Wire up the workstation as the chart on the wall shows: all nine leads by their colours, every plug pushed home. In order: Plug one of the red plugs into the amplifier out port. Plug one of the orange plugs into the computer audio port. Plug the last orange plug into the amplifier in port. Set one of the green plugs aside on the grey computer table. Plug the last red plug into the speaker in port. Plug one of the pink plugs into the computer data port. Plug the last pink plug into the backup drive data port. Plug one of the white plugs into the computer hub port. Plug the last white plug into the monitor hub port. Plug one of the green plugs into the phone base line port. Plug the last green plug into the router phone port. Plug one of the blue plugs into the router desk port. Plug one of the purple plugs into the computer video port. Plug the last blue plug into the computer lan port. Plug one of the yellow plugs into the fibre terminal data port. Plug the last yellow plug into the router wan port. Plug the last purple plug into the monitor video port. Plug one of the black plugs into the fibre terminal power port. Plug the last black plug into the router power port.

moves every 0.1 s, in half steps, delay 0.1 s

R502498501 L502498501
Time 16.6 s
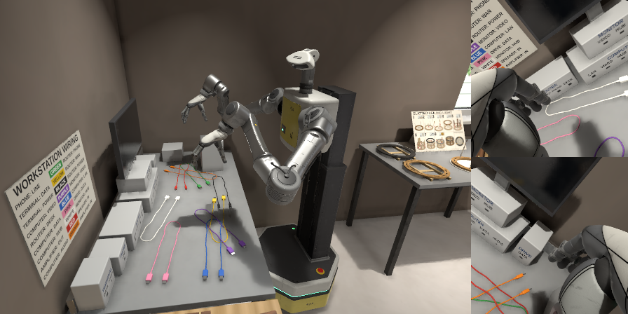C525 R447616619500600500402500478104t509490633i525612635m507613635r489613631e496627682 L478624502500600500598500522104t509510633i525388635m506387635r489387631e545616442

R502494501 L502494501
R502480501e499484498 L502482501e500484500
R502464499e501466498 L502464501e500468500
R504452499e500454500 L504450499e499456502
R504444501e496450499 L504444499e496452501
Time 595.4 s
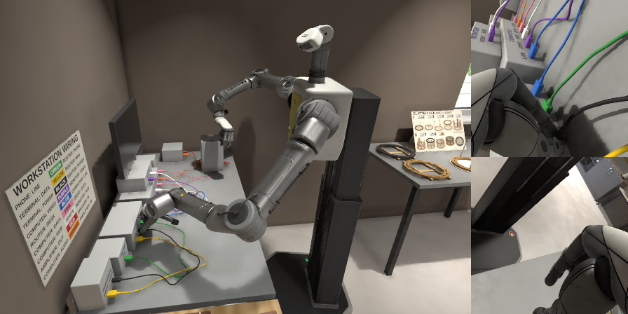C525 R491641591485598486569500427017t515527634i516574635m507547580r489544571e543563663 L410686469446584492514500401000t517460634i517439636m507451567r489453560e513624406

Lt504466484i507533483
Lt504466484
Lt503474489i505526488
Lt501491497i502509497
Lt500501500i500499500
hold
L504498500t500501500
Li500500499
Lt500503500i500498500
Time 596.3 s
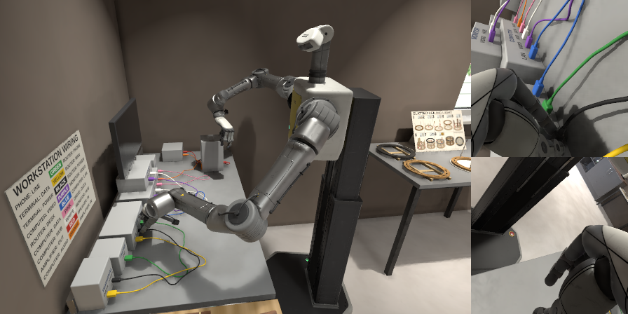C525 R491641590485598486569500427017t515527634i516574635m507547580r489544571e544562663 L410686469446584492514500401002t516462635i517436636m507451567r489453560e513625406

Lt499507499i499494499m500501503r500502503
Lt499509499i499491499m500501505r500503506
Lt499507500i499494500m500501508r500503507
Lm500501507r500501506
Lm500499504r500500505
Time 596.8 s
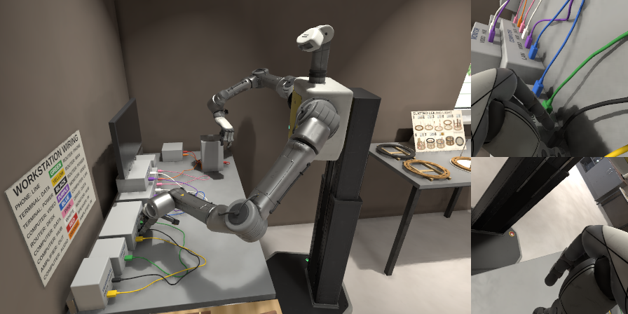C525 R491641590485598486569500427017t515527634i516574635m507547580r489544571e544563663 L410686469446584492514500401014t515471634i516427635m507453573r489456566e513625406

Lm500500502
Lm500500502r500500502
L504494500m500500503
L516474502
L530450502
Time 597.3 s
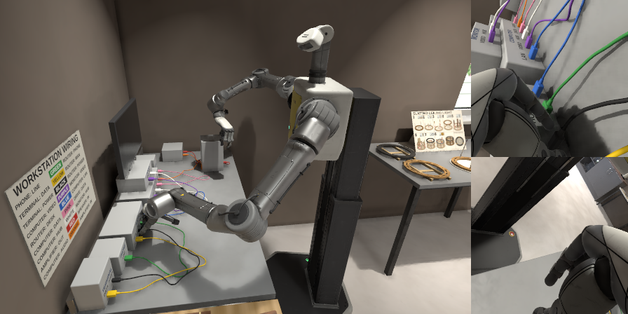C525 R491641590485598486569500427017t515527634i516574635m507547580r489544571e544563663 L410685469446584492514500401016t515472634i516427636m507453578r489456571e513625406

L540428498502502500500
L548412494502504500500
L552406490500506500500
L556406488500506500500e518466452
L558408488500508498500
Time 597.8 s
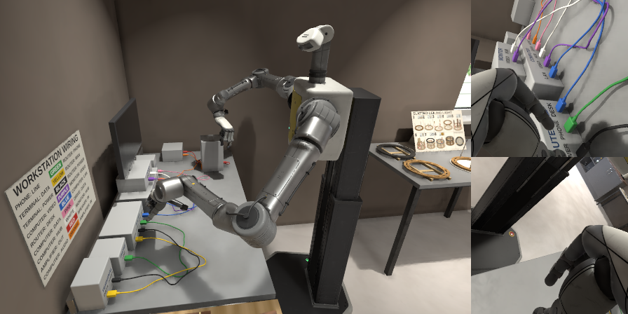C525 R491641590485598486569500427017t515527634i516574635m507547580r489544571e544563663 L421666469445583493512500401016t515472634i516427636m507453579r489456571e519619394

L560412488500512498500
L564414486500514498500
L566416484500514498500
L564424482500516498500
L558434484502516498500
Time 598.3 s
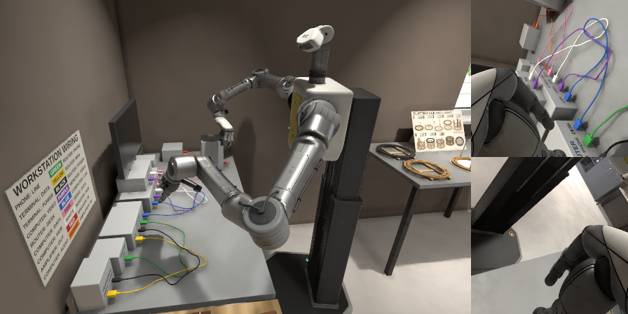C525 R491641590485598486569500427017t515527634i516574635m507547580r489544571e544563663 L438642466445583498502499400016t515472634i516427636m507453579r489456571e525605380

L548448486502512498500
L536462490500510498500
L520478496
hold
hold
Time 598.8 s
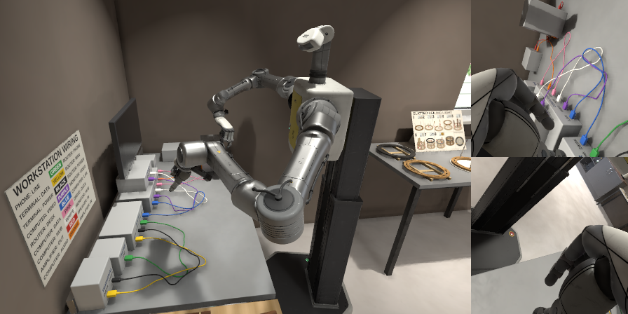C525 R491641590485598486569500427017t515527634i516574635m507547580r489544571e543563663 L449630463445584504492500400016t515472634i516427636m507453579r489456571e530593372

hold
hold
L504498498
hold
hold
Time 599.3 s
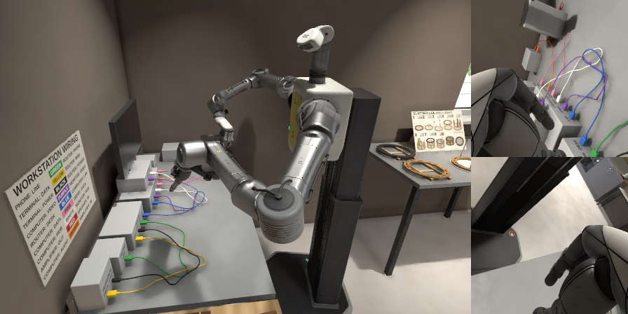C525 R491641590485598486569500427017t515527634i516574635m507547580r489544571e543563663 L449630463446584504492500400016t515472634i516427636m507453579r489456571e530592372

hold
hold
hold
hold
hold
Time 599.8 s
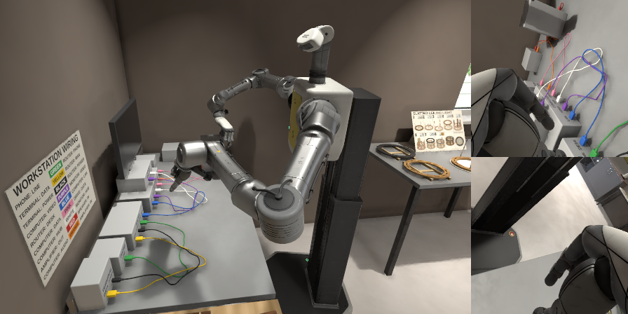C525 R491641590485598486569500427017t515527634i516574635m507547580r489544571e543563663 L449630463446584504492500400016t515472634i516427636m507453579r489456571e530592372

hold
hold
hold
hold
hold
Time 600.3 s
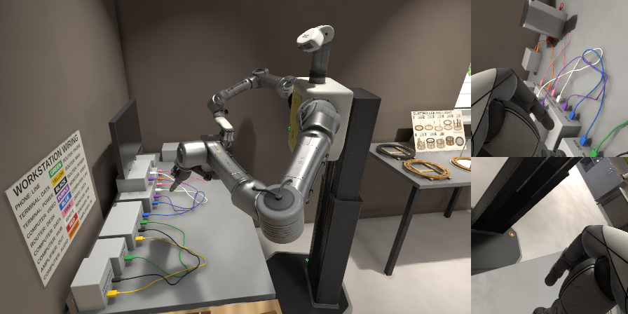C525 R491641590485598486569500427017t515527634i516574635m507547580r489544571e543563663 L449630463446584504492500400016t515472634i516427636m507453579r489456571e530592372

done
